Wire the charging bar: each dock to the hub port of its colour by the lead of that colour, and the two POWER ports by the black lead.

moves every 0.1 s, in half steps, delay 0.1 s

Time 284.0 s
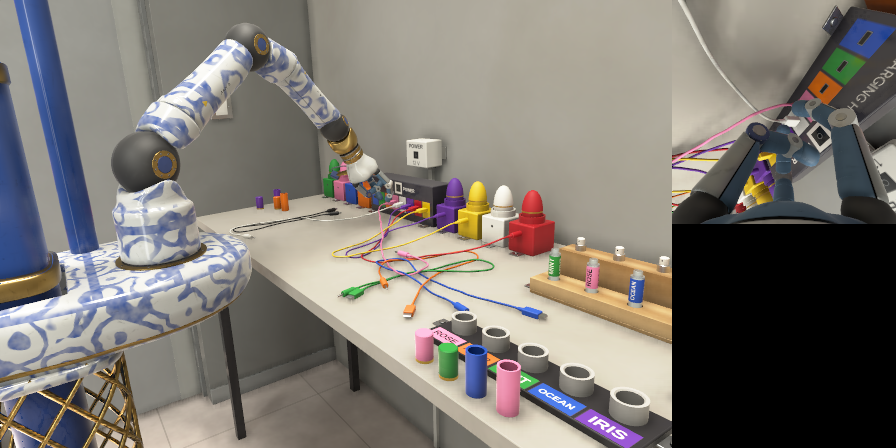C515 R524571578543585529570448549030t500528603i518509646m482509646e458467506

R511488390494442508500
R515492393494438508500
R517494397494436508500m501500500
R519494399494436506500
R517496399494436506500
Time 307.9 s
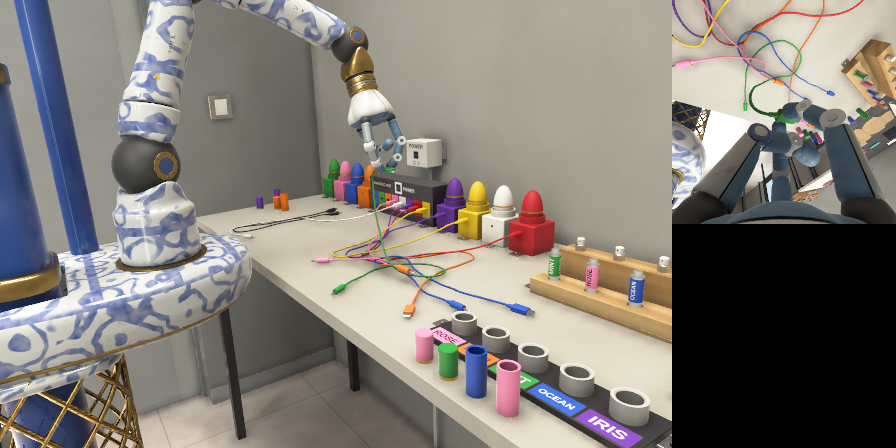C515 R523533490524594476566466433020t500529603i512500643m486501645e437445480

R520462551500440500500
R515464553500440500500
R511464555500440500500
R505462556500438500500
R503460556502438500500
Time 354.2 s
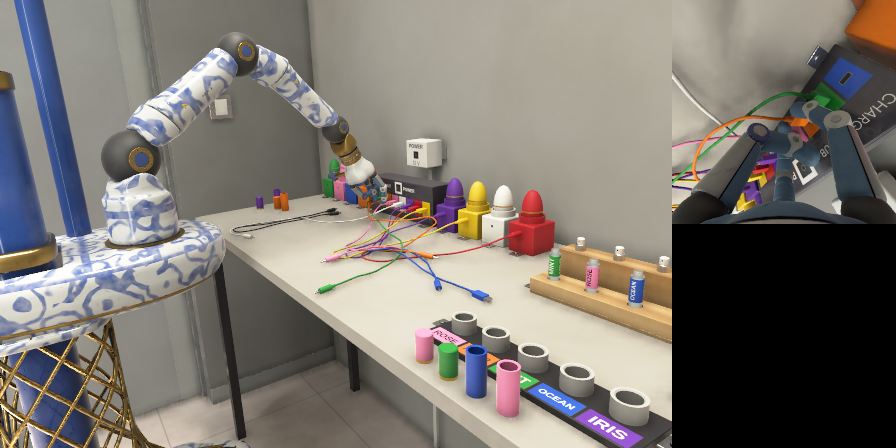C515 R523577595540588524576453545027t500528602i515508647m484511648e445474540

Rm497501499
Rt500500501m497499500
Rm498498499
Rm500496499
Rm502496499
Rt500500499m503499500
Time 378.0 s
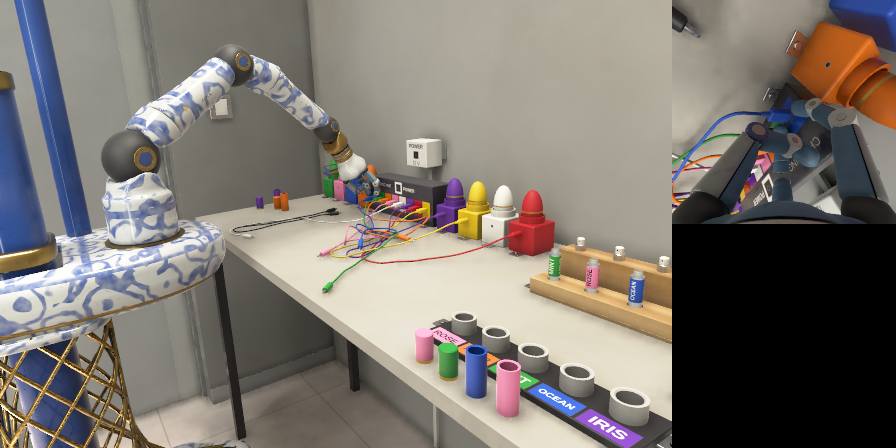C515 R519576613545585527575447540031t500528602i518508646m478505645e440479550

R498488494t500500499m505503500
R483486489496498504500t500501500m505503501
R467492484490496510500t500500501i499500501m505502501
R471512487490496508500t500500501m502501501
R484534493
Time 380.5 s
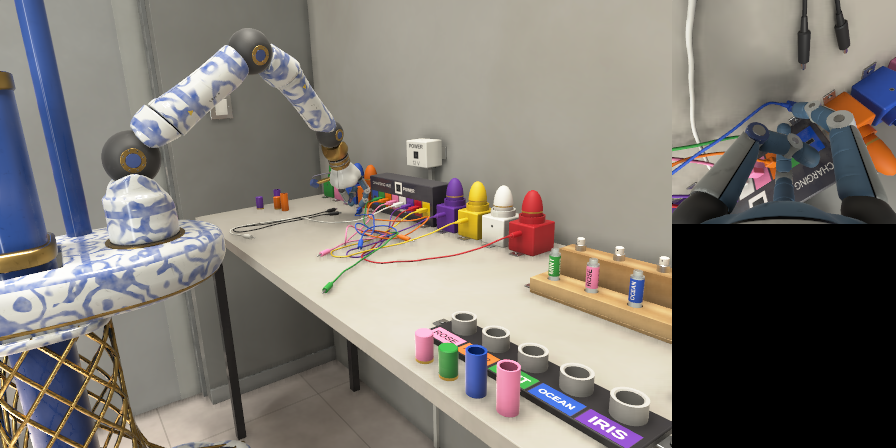C515 R507580603522588541542453578028t500528602i516510647m484509647e455474527

hold
Ri499499500
Rt500500499m501500500
hold
hold
Rt500500501
Rt500500501
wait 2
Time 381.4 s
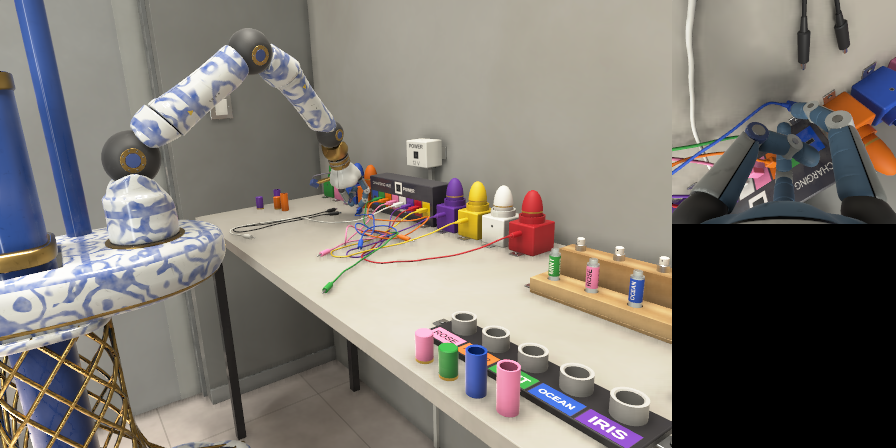C515 R507580603522588541542453578026t500528603i515509647m485509647e455474527

Rt500500499
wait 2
R504510502508500496500t500500501
R508522504518498491500t500500501
R510528502531496483500
R506524500537496482500
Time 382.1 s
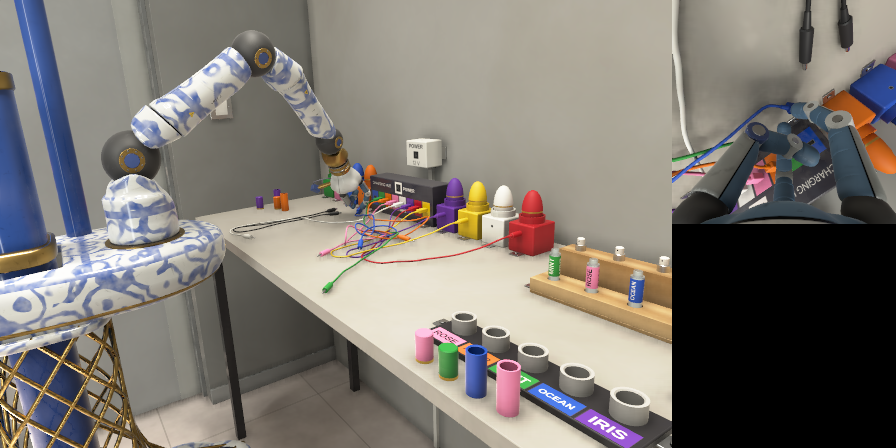C515 R509583604527581552537441572026t500528603i515509647m486509647e459477523

R504522500529496485500
R502522500516498493500
R500520500
R500514500502500500500
R502510500
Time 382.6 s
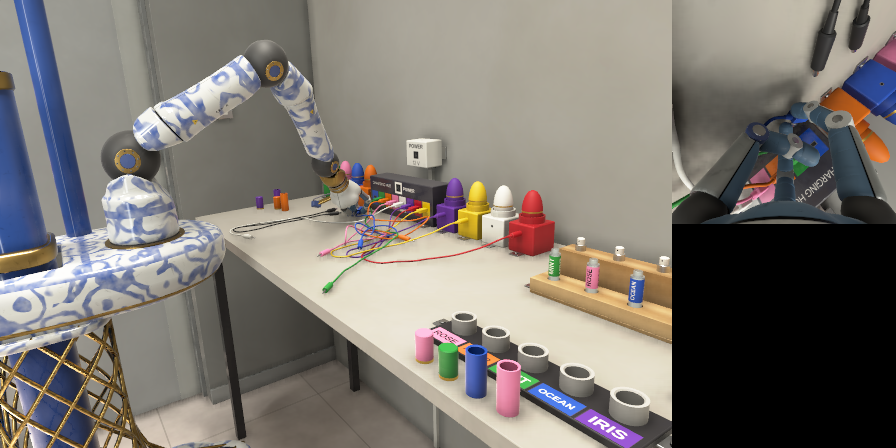C515 R509587605532571563531429563026t500529603i515509647m486511647e464482518

hold
Ri500498500
Ri500496500
Ri500495500
Ri500494500
Ri500493500
R502504498i500492499
R502502498
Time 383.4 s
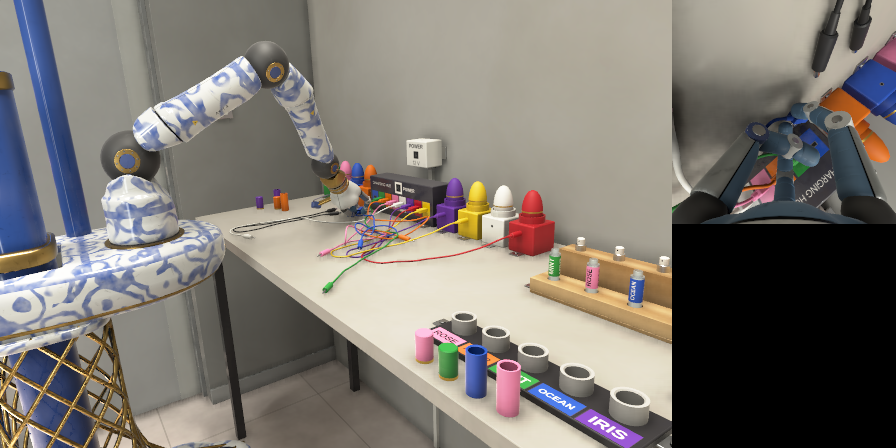C515 R509587605532570564531429563026t500529603i515509647m486510647e465482517

Ri500492498
R500502500i500492497
hold
Ri499495497
Ri500499499m506496500
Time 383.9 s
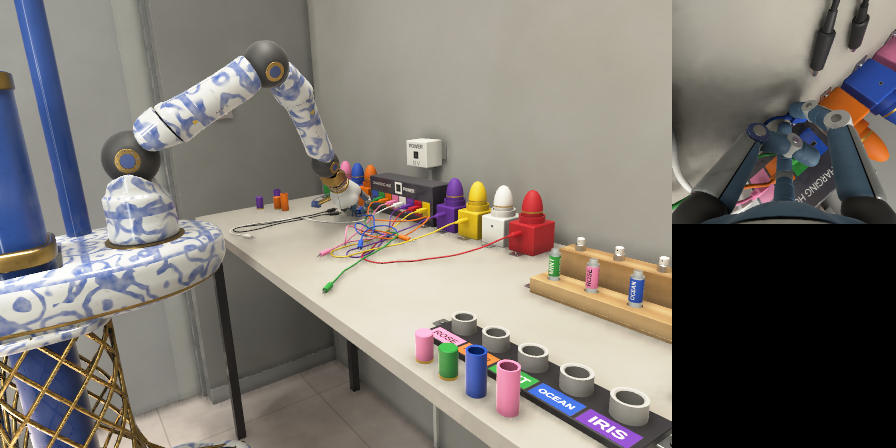C515 R509586605532570564531429563025t500529603i515506645m486509647e464482517

Ri495499501m512493494
Ri487495493m512492493
Rm511492493
Rm510492492
hold
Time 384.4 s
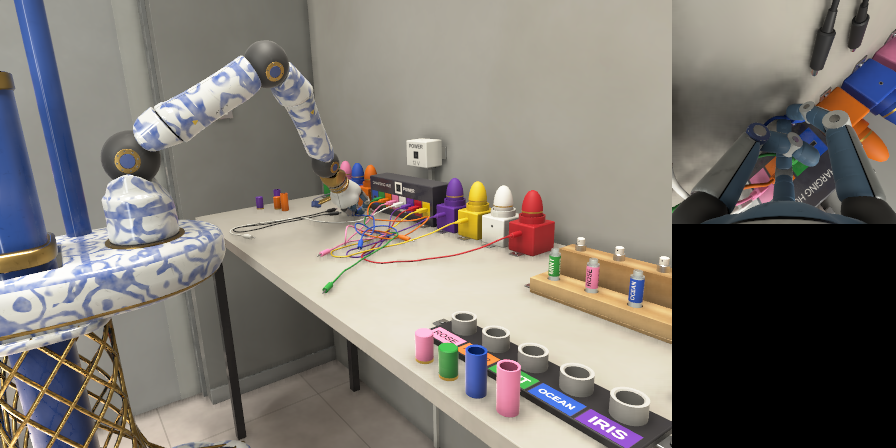C515 R510586605532570564531429563016t500528603i512504644m493503644e464482517

Rt500500499
Rt500499497i490498495
hold
Rt500499497
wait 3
R494502496500506502500t500501504
R486500491500514502500
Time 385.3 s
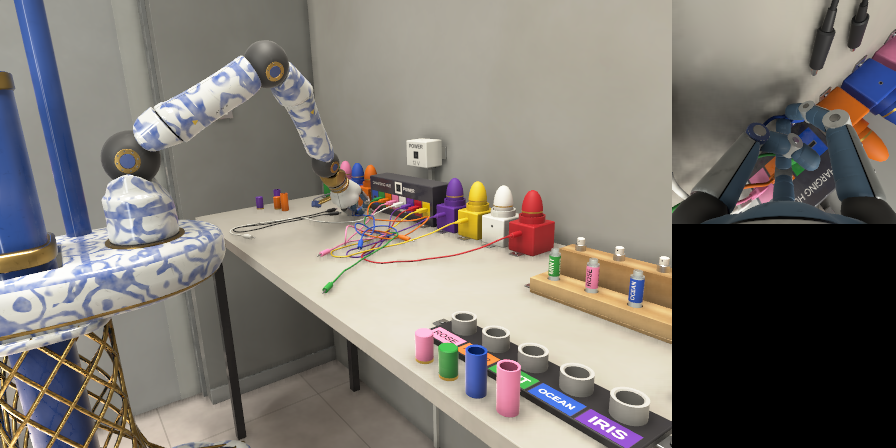C515 R510586605532570564532429563015t500527599i512504644m493503643e464481518

R481500489498524500500
R477498489498532500500
R475498489498536500500
R477498489498534500500
R482500491500528500500
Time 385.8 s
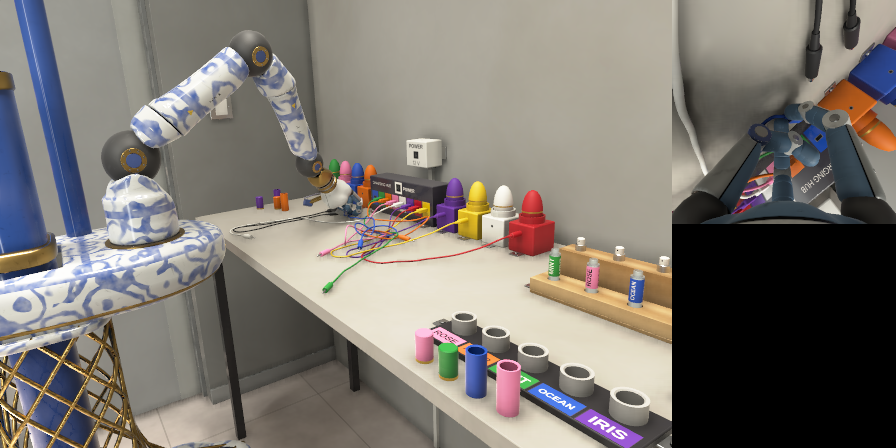C515 R504586602546571554546429553014t500528603i511503643m495499641e450473533

R488500493500518500500
R492500496498510500500m509496494
hold
Rm509495493
hold
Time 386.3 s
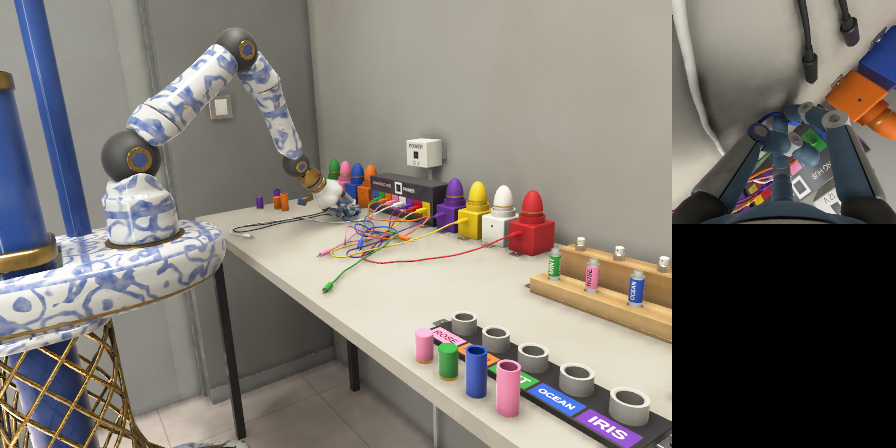C515 R502586601552571548552429548014t500528603i511503643m495497640e445472537

Ri505503499m494504504
R500502500i511506498m485509504
Ri511506498m487509503
Rt500500499i512507498m488507499
Ri504504503m490508503
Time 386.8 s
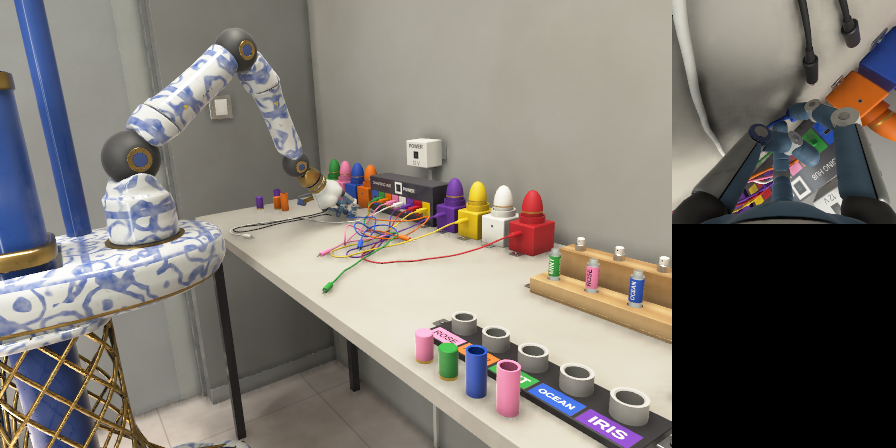C515 R502587601551571548552430548025t500528603i518507641m486503643e445472538

Ri499501505m496505504
Rt500500501i495499504m500504504
Rt500500501i496499503m503501502
Ri497500502
Rm502500500
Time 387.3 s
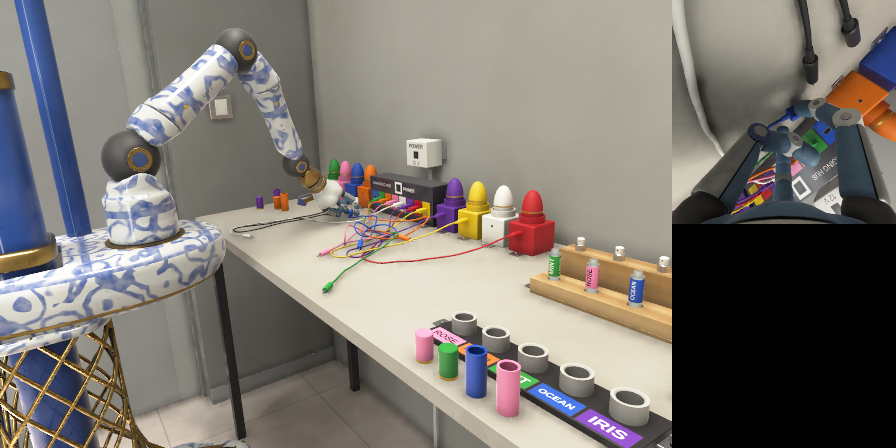C515 R502587601551571548552430548033t500528603i520510646m480510647e445472538

hold
hold
R502484502496500504500
R506470504490500510500
R508468506479500523500
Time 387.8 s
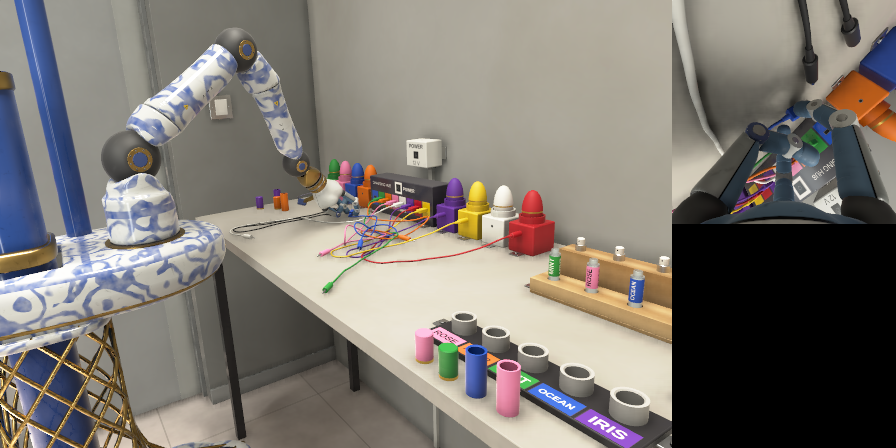C515 R502586601551572547553431549031t500528603i519511647m481510647e444471538

R510472510468500537500
R509472514462500544500
R507474514464500540500
R508484510473500529500
R506494506485500515500
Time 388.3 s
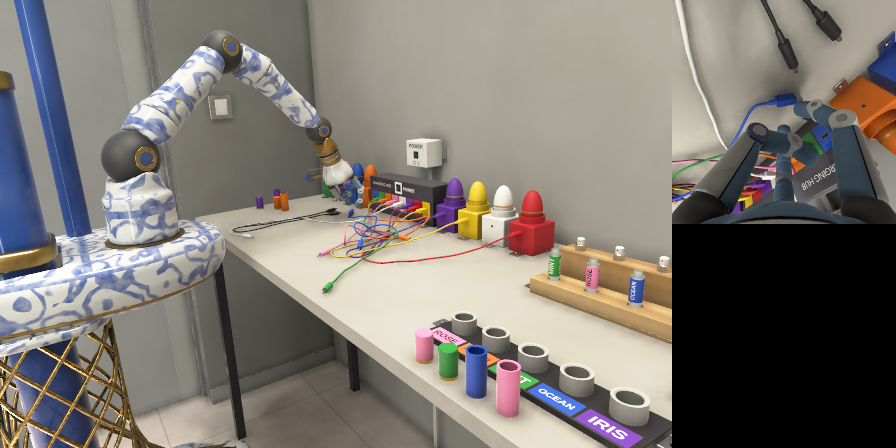C515 R504579603525594525569465563031t500528603i518511647m482510647e435473548

R502500502494500506500
hold
hold
hold
R498506496502486498500
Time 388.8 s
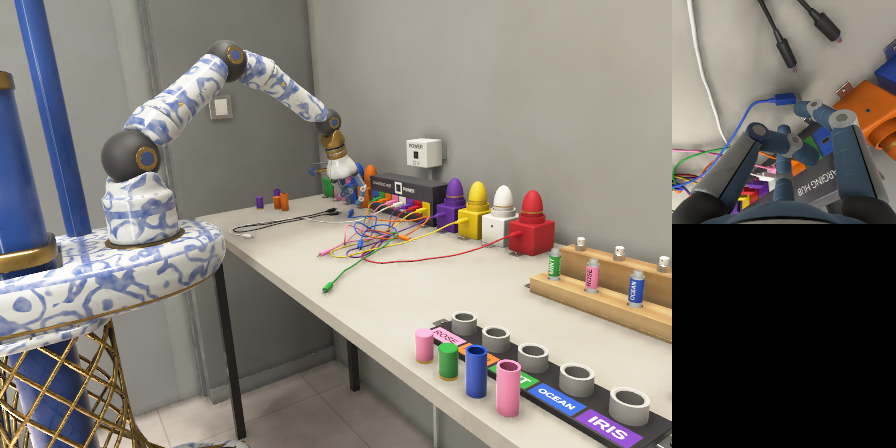C515 R504578603519597518571474566031t500528603i518511647m482510647e436477550

R496512494502470496500
R498514492504458496500
R498516492506452496500
R502518492508450496500
R502520494506452496500
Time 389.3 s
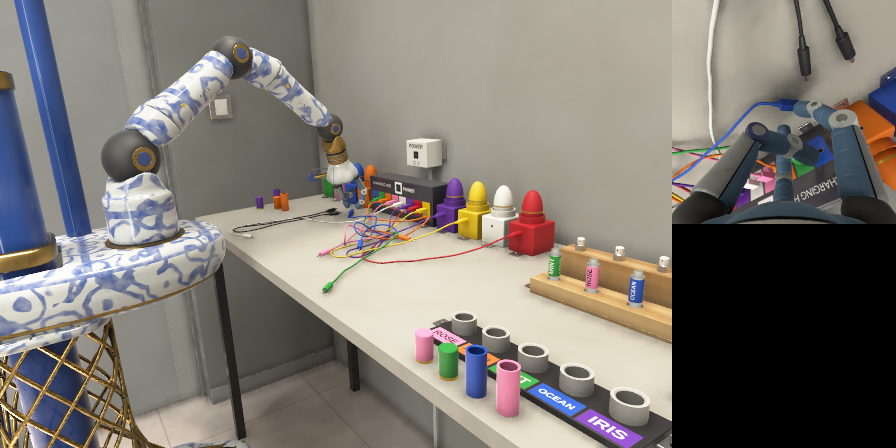C515 R504582602515595527545469584031t500528603i518511647m482510647e444475542

R502522498504468498500
R500524500502486500500
R500518500
R500510500
hold
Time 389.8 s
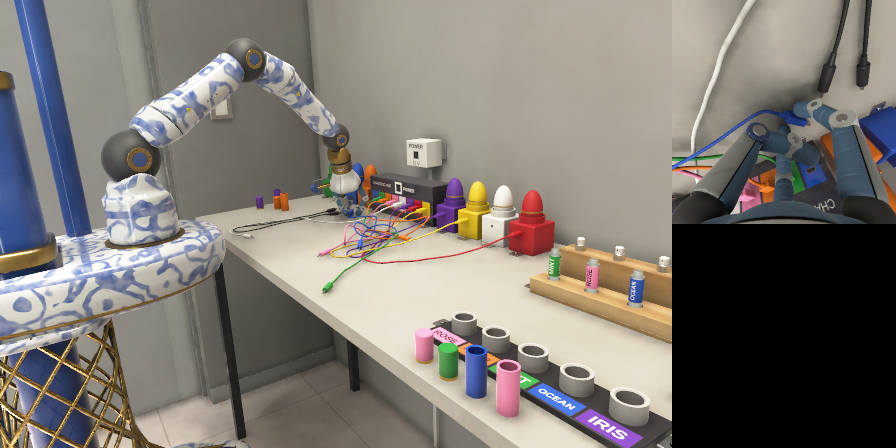C515 R504586602510594532528466590031t500528603i518511646m482511646e449478539

Ri500499501
hold
Ri499498501m501499501
R502506500500500500500
R502502500500494500500i500497501
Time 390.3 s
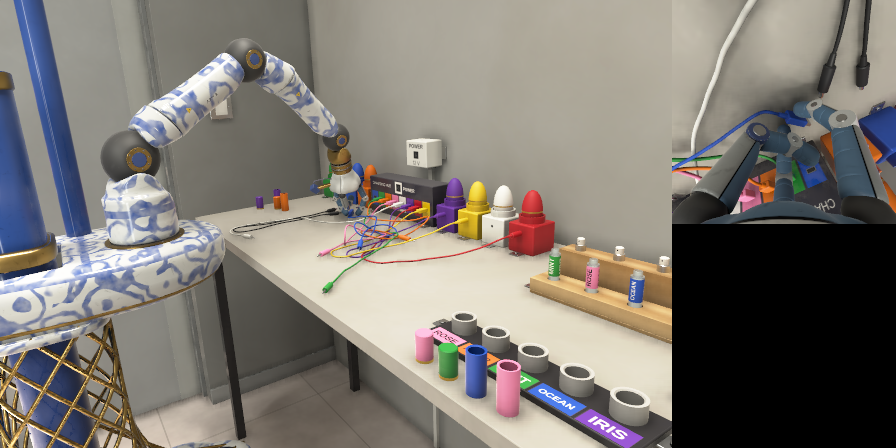C515 R504586602510594533528466590031t500528603i518511647m482511647e449478539

R504500500498488500500
R502500502i500500499m499501499
R500500500i499501498
R500500500500500500500i499501497
Ri500501499
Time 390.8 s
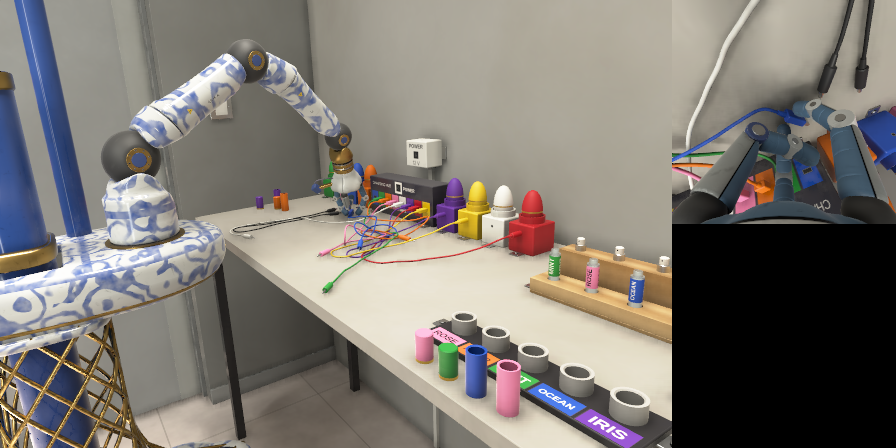C515 R504586602508594533523466591030t500528603i518510646m482510646e451478538

Ri501500501
hold
Ri496497501m505497501
hold
hold
Rm503498499
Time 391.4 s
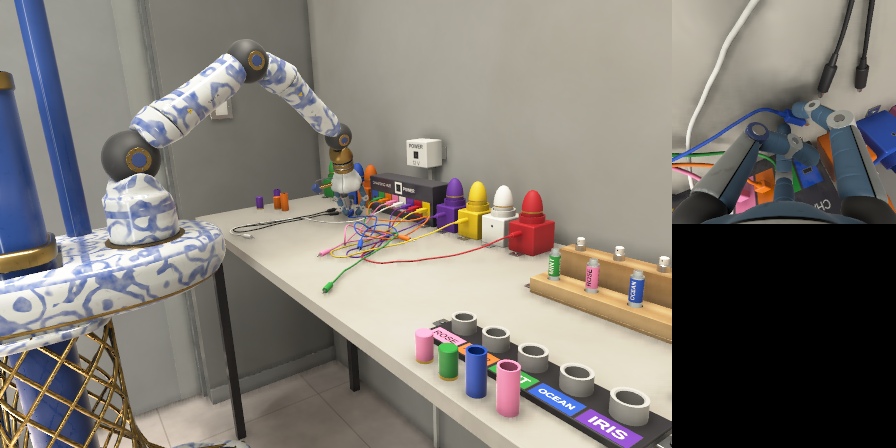C515 R504586602508594533523466591026t500528603i515509647m485509647e451478538

Ri499499500m504498498
Rm504498498
Rm501499500
Ri499499500m499501501
Ri498499500
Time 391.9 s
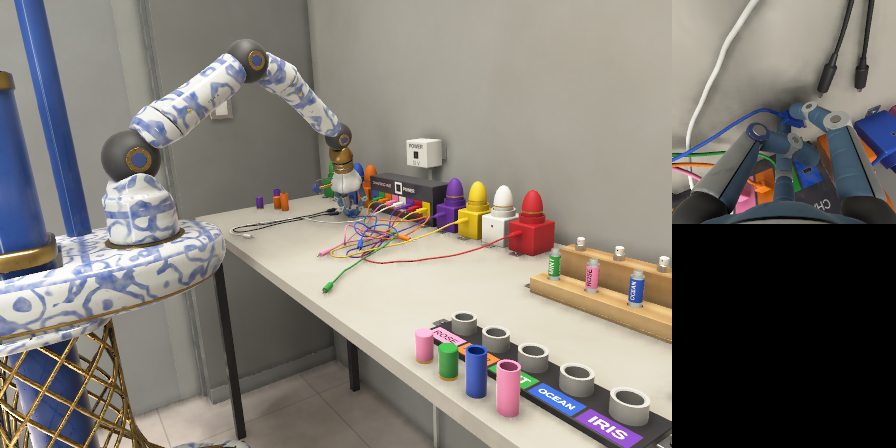C515 R504586602508594533523466591023t500528603i514508647m488507646e451478538

hold
hold
Ri498499499
hold
Ri501500499m509495497
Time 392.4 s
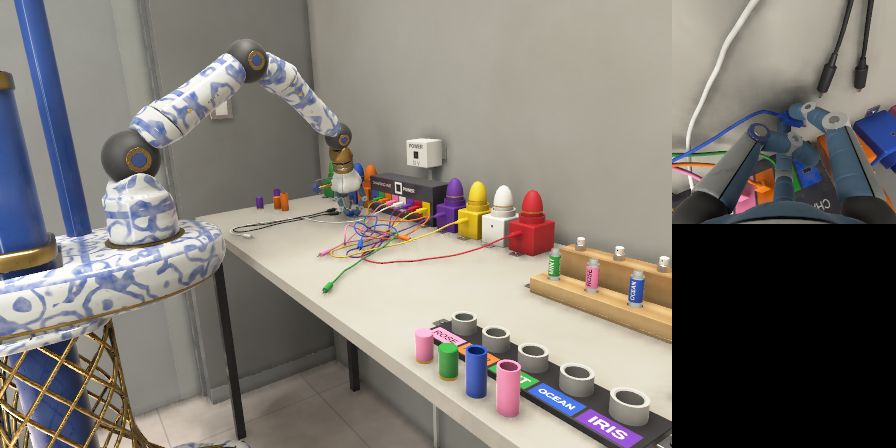C515 R504586602508594533523466591023t500528603i513508647m487508647e451478538

Ri496497500m522487485
Ri481489487
Ri479489486m514493490
Rm508503496
Ri484490489m507510500
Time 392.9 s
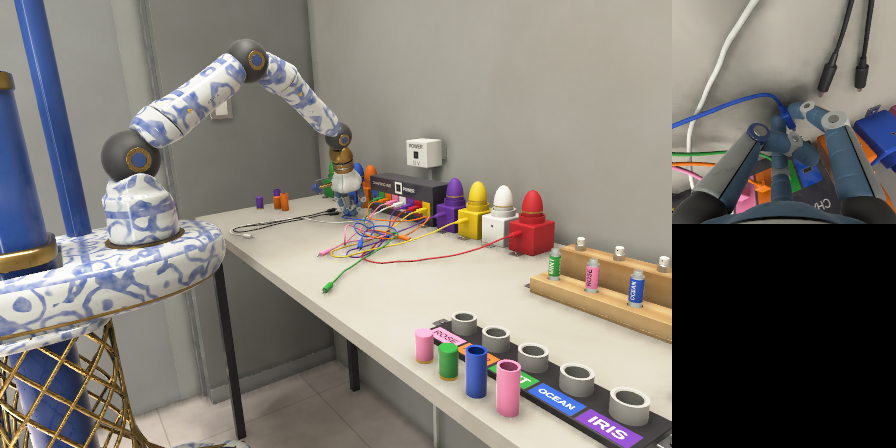C515 R504586602508594533523466591017t500528603i511505645m495493639e451478538

Ri486490490m506512501
Ri487488490m506512501
hold
hold
R500484500
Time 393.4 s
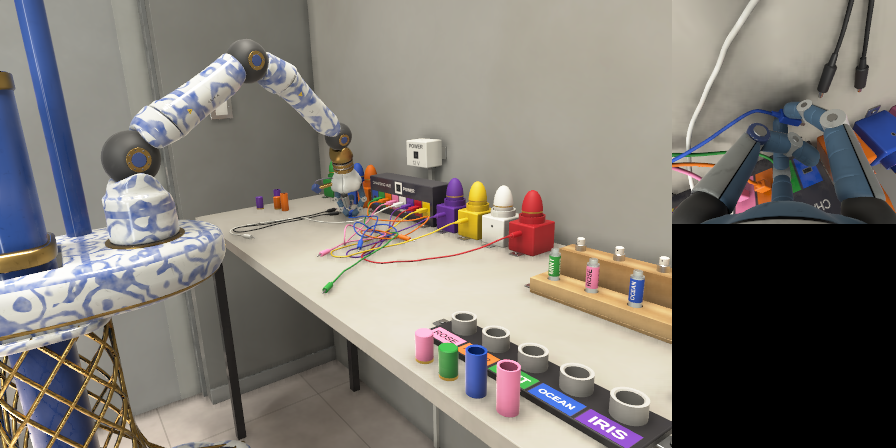C515 R504586602508594533523466591017t500528603i512499643m491502644e451478538

R500470500i490500495
R498470498i498503500m504495497
R498478500t500500499i503505504m502494498
R500488500i505506505m501494498
Ri505507505m500493498
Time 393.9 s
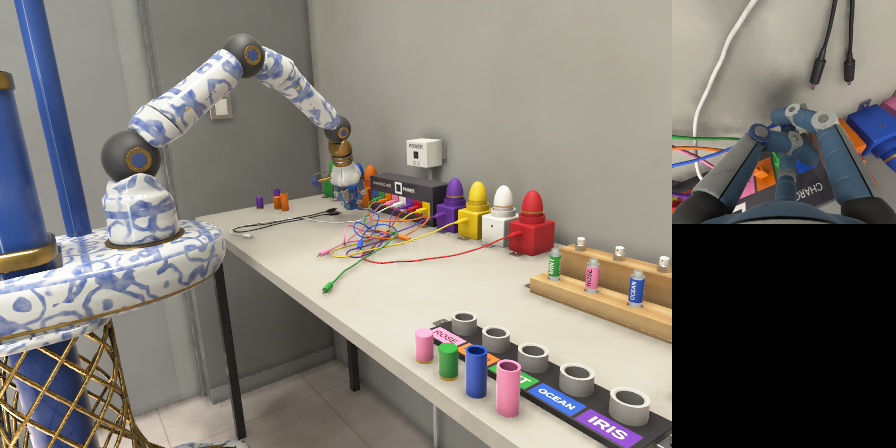C515 R504580602508594533523466591017t500528602i504491637m493510645e449475537

Rt500500501
hold
hold
R498502498500508500500
R494504494500522500500
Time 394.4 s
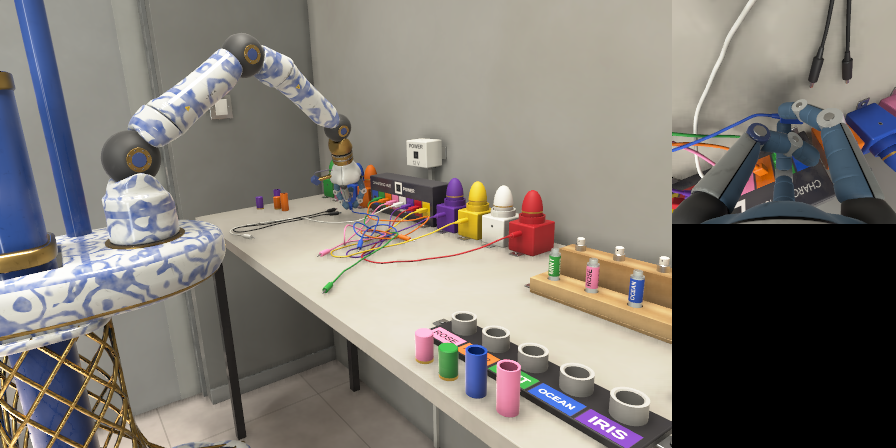C515 R504580602508594533523466591018t500528603i510496642m490505645e449475537

R488506491500536500500
R486506491500546500500
R486508493500552498500
R488508493500552498500
R488508493500552498500
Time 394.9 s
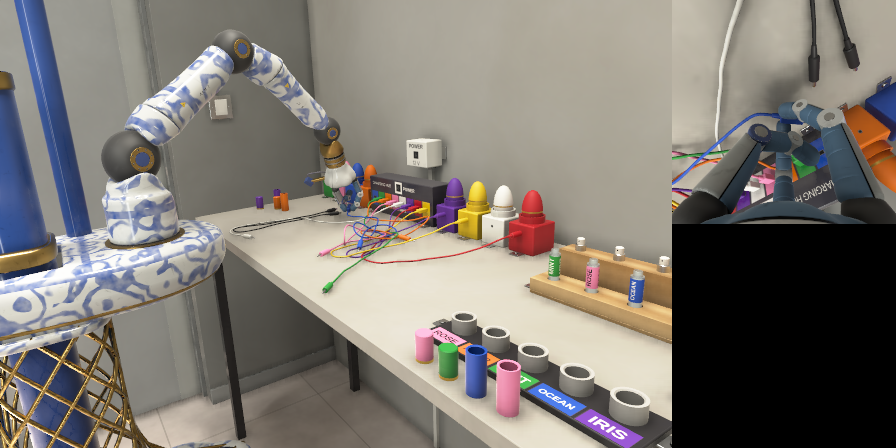C515 R501582600520594528555466576018t500528603i511496642m490505645e439472544

R488508493500552500500
R490508498500544500500
R494510500500534500500
R498508500500520498500
R498504500500508498500
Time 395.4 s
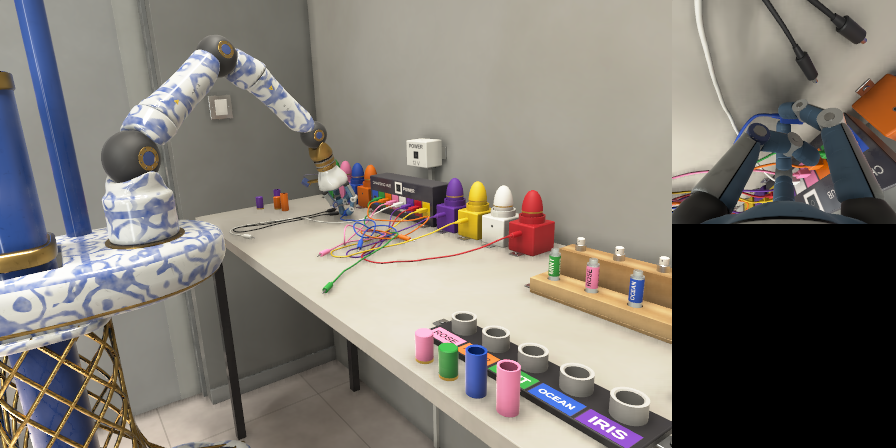C515 R499585599529594518580466549018t500528603i511496642m490505645e429474553

hold
R500498500
Rt500500499i501501501m501499499
Ri512507499m489506498
Ri511507499
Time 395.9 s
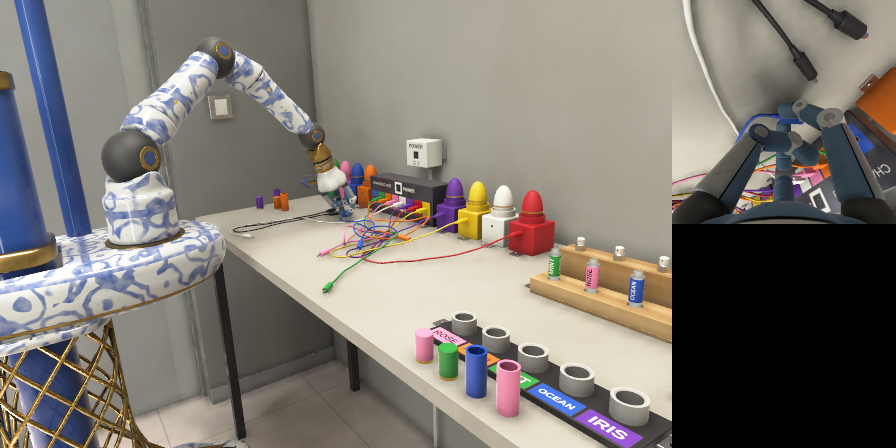C515 R499585599530594518581465548019t500528602i511496642m490506645e429474553

Ri511507498m489506498
Ri506508503m495503502
Ri500507505m500501504
Ri497506505m502499504
Ri496503503m503499502
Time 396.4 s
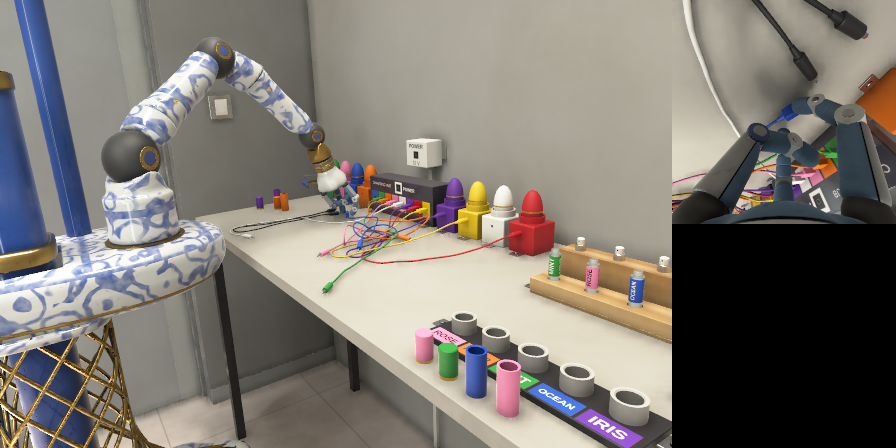C515 R499585599530594518581465548035t500528602i523507644m479512645e429474553

Ri497501501
hold
hold
R500488498500492502500
R500476498498480504500
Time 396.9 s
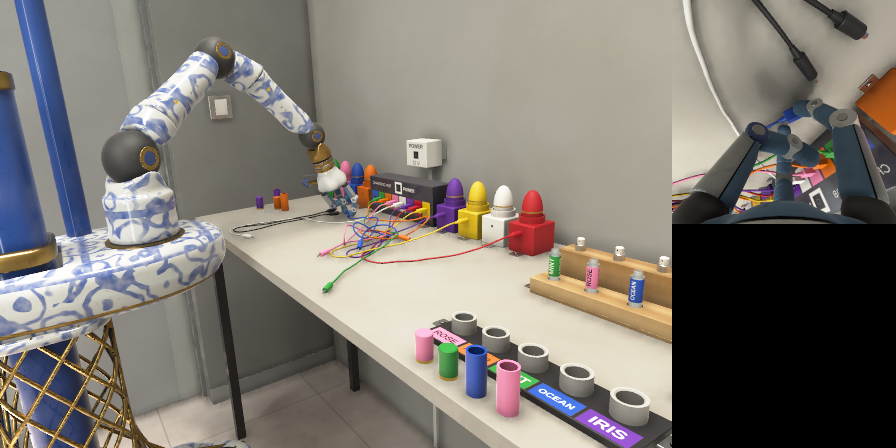C515 R499585599530594518580466548032t500528602i519510646m481511647e429473552

R502476496496460506500
R504482496494442506500
R506486496494434506500
R506486496494438506500
R504490498494456506500i499501500
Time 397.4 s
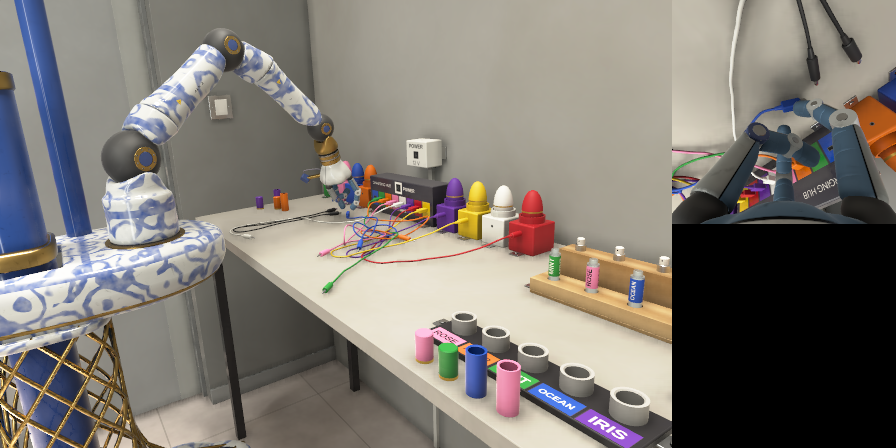C515 R500580598518596523557471577031t500528602i519510646m481511647e438471544

R500494500496474504500
hold
hold
hold
R504506502502488498500e506504498
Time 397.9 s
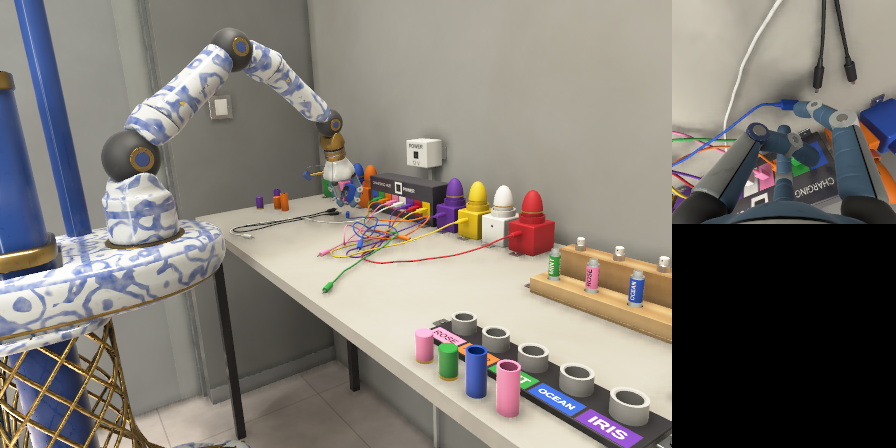C515 R500578598510597524539474589031t500528602i518511646m481511647e442472540

R508510502504478498500
R508514502508470498500
R508516500508464498500
R506518500508462498500
R504522500508466500500
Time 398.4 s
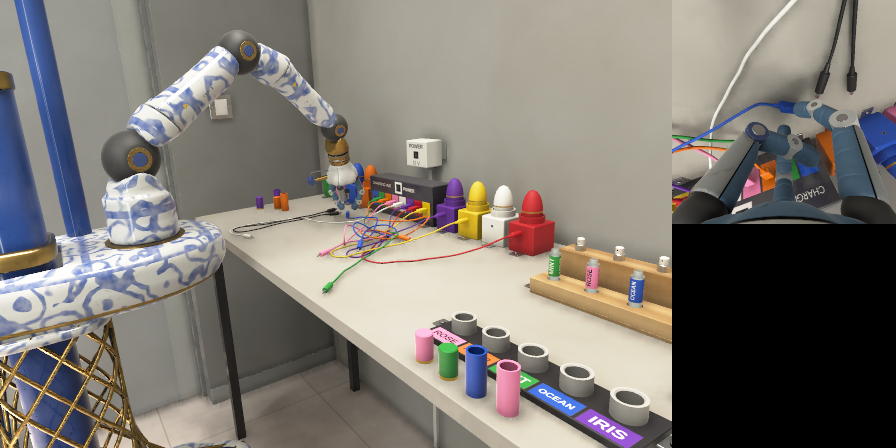C515 R502581599505595531515469594031t500528602i518511646m481511647e450475536

R502522498506478500500
R500520498
R498514500
R500508500
hold
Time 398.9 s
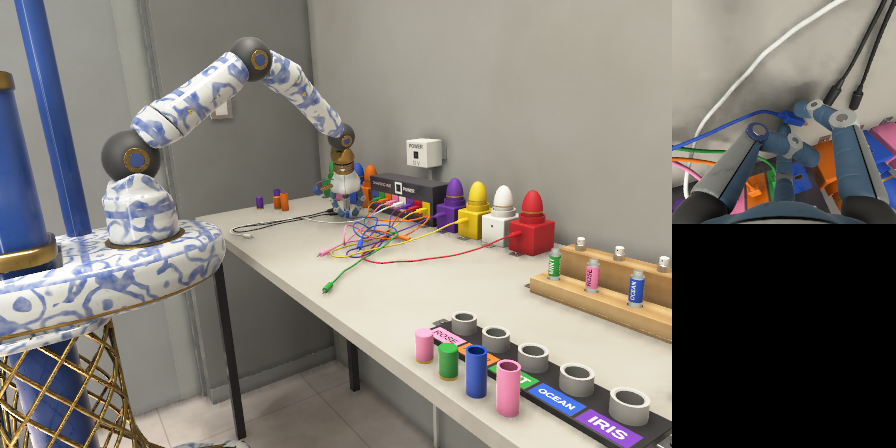C515 R502586599501594534503466594031t500528602i518511646m482511646e454478534

Ri500499501
Rm500498500
Ri500498501
Ri500498501m500499500
R502500500i500497501
R504498500m500501500
